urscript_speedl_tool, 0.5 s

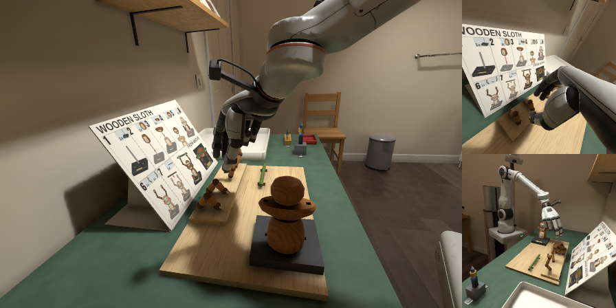R -29 202 510, -31 95 6, -22 -13 97, 44, tips 21 34 176, 33 99 178, 9 99 178, -14 57 94, -30 55 85. Camera 360, -2 35 94, 100 6 0

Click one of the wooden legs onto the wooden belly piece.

speedl(in_tool([0.007, 0.077, 0.120, -0.27, -0.04, 0.70]), a=5)
rq_move(172)
set_thumb([0.000, 0.000, 0.000])
set_index([0.000, 0.000, 0.000])
set_middle([0.000, 0.000, 0.000])
set_ring([0.000, 0.000, 0.000])
set_little([0.000, 0.000, 0.000])
